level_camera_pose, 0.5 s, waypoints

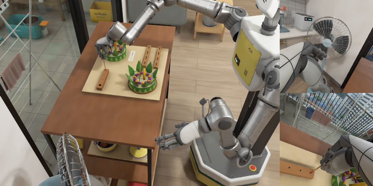R -247 1008 1259, 0 100 0, -90 0 43, 0, tips 18 45 134, 25 55 135, 7 56 135, -10 43 70. L 92 927 643, -58 68 45, 67 9 73, 104, tips 9 10 133, 25 -112 135, 7 -113 135, -11 -113 131. Camera 1155, -2 73 69, 100 3 0
R438752565500600500410500543000t500500500i500500500m500500500r500500500 L523732411442568545567509573104t500500500i500500500m500500500r500500500

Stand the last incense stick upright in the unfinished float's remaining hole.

R439747564501600500410500543000i500499500r500501499
